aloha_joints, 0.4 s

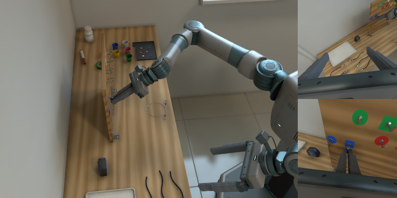R joints 84 82 -81 116 -138 59 64, 670 -559 218, 81 -23 -54, -28 -96 -1, 7. L joints 92 31 -47 111 -99 84 23, 626 29 448, 52 -61 -60, -80 -60 -8, 128. Torso joints 610. Base. Camera 1034 350 1289, -35 -58 -74, -86 52 0
[1.605, 0.540, -0.820, 1.934, -1.733, 1.468, 0.397, 1.00, 1.463, 1.435, -1.407, 2.031, -2.409, 1.034, 1.109, 0.05, 0.610, 0.000, 0.000, 0.000]

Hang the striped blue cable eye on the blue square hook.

[1.605, 0.540, -0.821, 1.934, -1.734, 1.468, 0.398, 1.00, 1.460, 1.436, -1.408, 2.030, -2.415, 1.026, 1.108, 0.25, 0.610, 0.000, 0.000, 0.000]
